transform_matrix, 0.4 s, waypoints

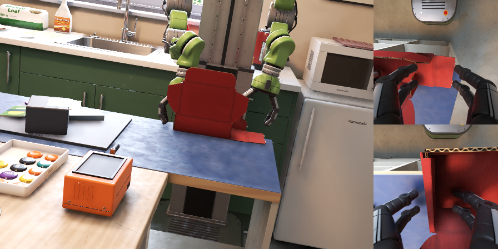R 472 -97 17, 17 0 -99, -3 100 -1, 65, tips 18 -41 142, 18 40 142, -18 41 143, -18 -41 143. L 409 147 62, 12 -15 -98, -1 99 -16, 73, tips 18 45 147, 18 -44 146, -18 -46 147, -18 44 147. Base. Camera 1889 56 452, -95 -8 -29, -13 98 14
right matrix: -0.985 -0.032 0.168 0.472 -0.032 0.999 -0.001 -0.097 -0.168 -0.006 -0.986 0.017; gripper: 0.065; thumb: 0.018 -0.041 0.142; index: 0.018 0.040 0.142; middle: -0.018 0.041 0.143; ring: -0.018 -0.041 0.143
left matrix: -0.992 -0.015 0.122 0.409 -0.033 0.987 -0.155 0.147 -0.118 -0.158 -0.980 0.062; gripper: 0.073; thumb: 0.018 0.045 0.147; index: 0.018 -0.044 0.146; middle: -0.018 -0.046 0.147; ring: -0.018 0.044 0.147
base: 0.000 0.000 0.000

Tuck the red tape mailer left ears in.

right matrix: -0.984 -0.024 0.174 0.470 -0.031 0.999 -0.039 -0.098 -0.173 -0.043 -0.984 0.003; gripper: 0.085; index: 0.018 0.059 0.145
left matrix: -0.986 -0.006 0.169 0.404 -0.032 0.988 -0.151 0.163 -0.166 -0.154 -0.974 0.034; index: 0.018 -0.045 0.146; middle: -0.018 -0.044 0.147
